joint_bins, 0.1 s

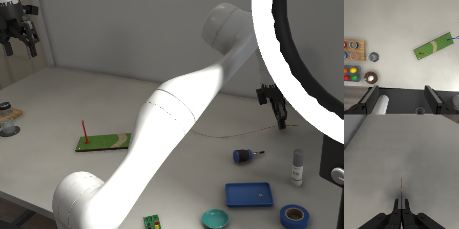R joints -19 64 -30 46 39 71 111, 744 -491 34, 8 -17 -98, -89 -45 0, 0. L joints -5 15 -38 80 9 88 147, 427 169 312, 0 0 -100, 0 -100 0, 85. Camera -303 -716 656, 76 44 -48, 45 -89 -9

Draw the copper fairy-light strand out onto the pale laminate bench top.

128 128 128 129 128 127 128 1 128 128 128 128 128 128 128 255
